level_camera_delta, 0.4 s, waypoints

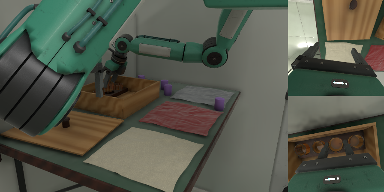R -161 305 1123, -38 90 20, 48 0 88, 48. L -163 219 653, 0 100 0, 56 0 83, 110. Base. Camera 371, 0 31 95, 100 -1 0

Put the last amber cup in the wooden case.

R502501500500500500498 L500500500500500500500 B500500500
